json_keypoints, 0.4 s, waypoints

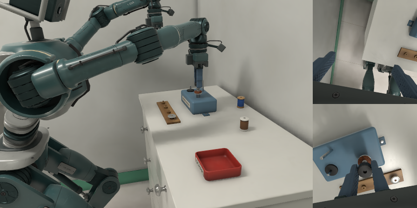R 574 -32 112, -1 -1 -100, -13 -99 1, 25. L 482 280 245, 0 0 -100, 0 -100 0, 110. Base. Camera 259 -879 371, 16 92 -35, 98 -19 -7
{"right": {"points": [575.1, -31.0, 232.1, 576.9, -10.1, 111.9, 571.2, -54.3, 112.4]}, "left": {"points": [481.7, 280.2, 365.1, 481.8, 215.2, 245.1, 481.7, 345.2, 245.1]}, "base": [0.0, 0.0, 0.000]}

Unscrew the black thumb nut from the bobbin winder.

{"right": {"points": [575.2, -31.6, 231.2, 568.6, -23.4, 111.2, 579.5, -40.7, 111.2]}, "base": [-0.3, -0.1, 0.000]}
